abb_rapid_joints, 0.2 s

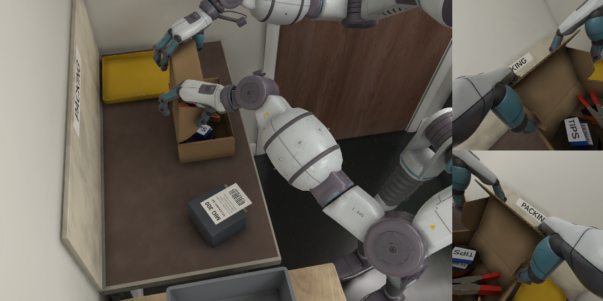R joints -8 41 32 106 71 -50 -28, 548 -600 988, 42 7 -90, 89 16 43, 69, tips 23 13 153, 29 103 155, 6 103 154. L joints 53 -2 -72 92 2 -57 46, 602 -399 989, 33 -27 -90, -69 58 -43, 70, tips 23 -13 153, 29 -103 155, 5 -103 154. Torso joints 565. Base. Camera 835 374 1888, -25 -55 -80, -91 42 0
T_ROB_R: MoveAbsJ [-8.3,40.9,31.7,106.3,70.7,-49.6,-27.8], vmax, fine, tool0;
T_ROB_R: g_MoveTo 69.5;
T_ROB_R: Set_thumb [23.3,13.1,153.1];
T_ROB_R: Set_index [29.3,103.1,154.7];
T_ROB_R: Set_middle [5.8,102.9,154.4];
T_ROB_L: MoveAbsJ [53.3,-1.5,-71.8,91.5,2.2,-57.4,46.5], vmax, fine, tool0;
T_ROB_L: g_MoveTo 70.1;
T_ROB_L: Set_thumb [22.6,-12.8,153.5];
T_ROB_L: Set_index [29.4,-103.3,154.6];
T_ROB_L: Set_middle [5.5,-103.3,154.3];
Set_torso [565.0];
Set_base [0.0,0.0,0.0];

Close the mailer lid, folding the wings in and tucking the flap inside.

T_ROB_R: MoveAbsJ [-11.1,39.5,33.6,108.7,70.9,-49.7,-27.9], vmax, fine, tool0;
T_ROB_R: g_MoveTo 68.0;
T_ROB_R: Set_thumb [24.3,14.9,153.1];
T_ROB_R: Set_index [29.4,102.8,154.7];
T_ROB_R: Set_middle [5.7,103.0,154.4];
T_ROB_L: MoveAbsJ [51.9,-0.8,-72.5,94.4,0.8,-59.2,47.5], vmax, fine, tool0;
T_ROB_L: g_MoveTo 69.1;
T_ROB_L: Set_thumb [24.5,-13.9,153.7];
T_ROB_L: Set_index [29.4,-103.4,154.6];
T_ROB_L: Set_middle [5.5,-103.5,154.3];
Set_base [-0.1,0.0,0.0];
